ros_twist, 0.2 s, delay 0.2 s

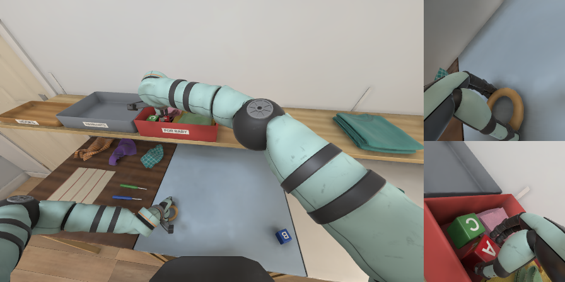R 585 196 375, 10 7 -99, 97 20 11, 46, tips 13 10 105, 18 68 105, 3 68 105. L 356 194 15, 1 0 -100, -99 12 -1, 68, tips 13 2 105, 18 -79 107, 3 -77 105. Base. Head 0 40. Camera 105 2 698, 73 0 -68, 0 -100 0

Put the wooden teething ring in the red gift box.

right_twist: {linear: {x: -0.013, y: -0.011, z: 0.086}, angular: {x: -0.01, y: -0.12, z: 0.01}}
right_gripper: {position: 0.047}
right_thumb: {thumb_x: 0.000, thumb_y: 0.000, thumb_z: 0.000}
right_index: {index_x: 0.000, index_y: 0.000, index_z: 0.000}
right_middle: {middle_x: 0.000, middle_y: 0.000, middle_z: 0.000}
left_twist: {linear: {x: 0.000, y: 0.000, z: 0.000}, angular: {x: 0.00, y: 0.00, z: 0.00}}
left_gripper: {position: 0.053}
left_thumb: {thumb_x: 0.000, thumb_y: 0.000, thumb_z: 0.000}
left_index: {index_x: 0.000, index_y: 0.000, index_z: 0.000}
left_middle: {middle_x: 0.000, middle_y: 0.000, middle_z: 0.000}
cmd_vel: {linear: {x: 0.000, y: 0.000}, angular: {z: 0.00}}
head: {pan: 0.00, tilt: 0.00}
